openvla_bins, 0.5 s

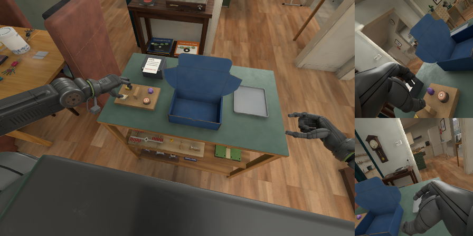R 353 18 448, -79 -11 60, 45 -78 44, 35, tips 12 6 104, 12 72 105, 5 36 62, -9 34 56, -18 32 50. L -216 -111 595, 23 17 96, -65 76 2, 36, tips 13 -15 105, 20 -64 105, 5 -64 105, -8 -34 55, -18 -33 50. Base. Camera 629, 0 -50 -87

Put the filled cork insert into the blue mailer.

128 128 128 128 128 128 111 128 128 128 128 128 128 128 128 128 128 128 128 128 128 128 127 120 155 152 117 194 115 128 128 128 128 128 128 128 128 128 128 128 128 128 128 128 128 128 128
